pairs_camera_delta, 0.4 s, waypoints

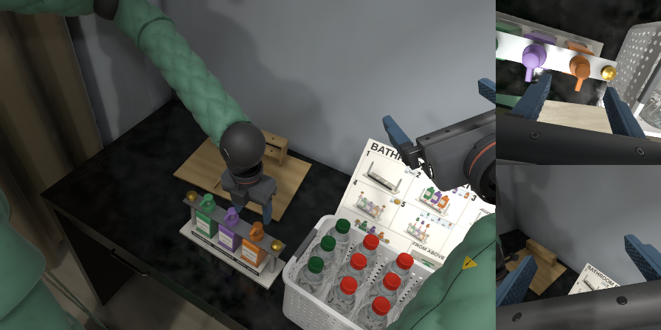R 239 -72 466, -4 -54 84, 91 -36 -19, 110. L 11 109 850, 10 70 70, 85 30 -42, 66. Base. Camera 896, 5 -71 -71

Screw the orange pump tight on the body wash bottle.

R: position x=-1 y=-1 z=+0 rotation rx=-0.1 ry=+0.0 rz=-0.1 | L: position x=-40 y=-33 z=-35 rotation rx=-9.9 ry=-14.4 rz=-39.9 grip=+14 | base forward=+0 left=+0 turn_left=+0.0
